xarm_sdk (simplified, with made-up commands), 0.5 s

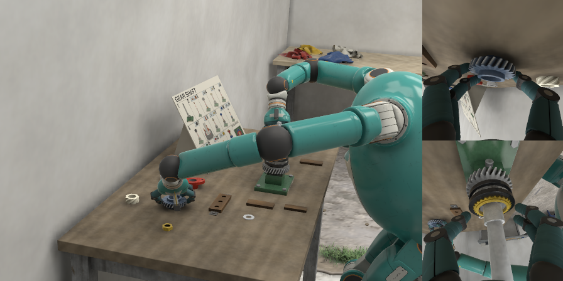R 383 2 126, -17 57 -81, -98 -15 9, 77, tips 0 -48 146, 12 46 147, -12 46 147. L 641 290 26, 23 -67 -71, 90 43 -11, 62, tips 0 43 145, 12 -44 147, -12 -28 145. Camera 60 1807 766, 28 -91 -32, -95 -30 3
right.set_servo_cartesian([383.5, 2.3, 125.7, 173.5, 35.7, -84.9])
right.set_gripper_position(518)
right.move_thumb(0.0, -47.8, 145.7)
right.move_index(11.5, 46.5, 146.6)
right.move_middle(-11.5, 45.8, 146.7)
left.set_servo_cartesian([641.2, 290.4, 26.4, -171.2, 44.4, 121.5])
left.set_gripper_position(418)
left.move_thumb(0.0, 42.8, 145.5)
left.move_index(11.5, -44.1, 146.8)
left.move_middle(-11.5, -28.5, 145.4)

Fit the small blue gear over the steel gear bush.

right.set_servo_cartesian([405.3, -58.4, 157.7, 173.5, 36.0, -88.8])
right.set_gripper_position(516)
right.move_thumb(0.0, -48.2, 145.7)
right.move_index(11.5, 46.1, 146.6)
right.move_middle(-11.5, 46.0, 146.6)
left.set_servo_cartesian([620.1, 267.1, 82.7, -171.2, 44.3, 119.5])
left.set_gripper_position(317)
left.move_thumb(0.0, 22.9, 142.5)
left.move_index(11.5, -20.4, 143.8)
left.move_middle(-11.5, -23.2, 143.9)
